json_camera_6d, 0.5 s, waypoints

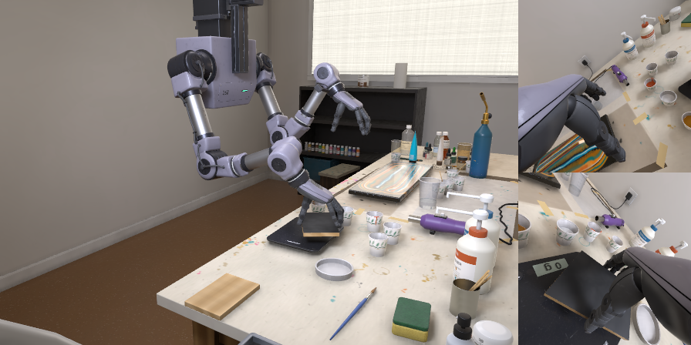R 178 145 1195, 3 97 26, 100 -2 -5, 96, tips 14 -10 124, 25 100 125, 5 101 125, -16 101 121, -38 92 108. L 320 -152 1441, 1 97 26, -84 -14 53, 96, tips 15 12 123, 26 -105 124, 5 -106 125, -16 -106 122, -40 -102 103. Base. Camera 510, -1 -97 -26
{"right": {"position": [0.178, 0.145, 1.195], "rotation": [0.045, -0.257, 0.965, 0.999, -0.015, -0.051], "gripper": 0.096, "thumb": [0.014, -0.010, 0.124], "index": [0.025, 0.100, 0.125], "middle": [0.005, 0.101, 0.125], "ring": [-0.016, 0.101, 0.121], "little": [-0.038, 0.092, 0.108]}, "left": {"position": [0.320, -0.152, 1.441], "rotation": [-0.550, 0.219, -0.806, -0.835, -0.136, 0.533], "gripper": 0.096, "thumb": [0.015, 0.012, 0.123], "index": [0.026, -0.105, 0.124], "middle": [0.005, -0.106, 0.125], "ring": [-0.016, -0.106, 0.122], "little": [-0.040, -0.102, 0.103]}, "base": [0.000, 0.000, 0.000]}

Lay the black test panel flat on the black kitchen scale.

{"right": {"position": [0.140, 0.155, 1.210], "rotation": [0.482, -0.225, 0.847, 0.876, 0.091, -0.474], "gripper": 0.081, "thumb": [0.016, 0.022, 0.128], "index": [0.025, 0.083, 0.127], "middle": [0.005, 0.092, 0.126], "ring": [-0.017, 0.095, 0.122], "little": [-0.038, 0.094, 0.107]}, "left": {"position": [0.321, -0.152, 1.441], "rotation": [-0.550, 0.219, -0.806, -0.835, -0.135, 0.533], "gripper": 0.096, "thumb": [0.015, 0.012, 0.123], "index": [0.026, -0.105, 0.124], "middle": [0.005, -0.106, 0.125], "ring": [-0.016, -0.106, 0.122], "little": [-0.040, -0.102, 0.103]}, "base": [0.000, 0.000, 0.000]}
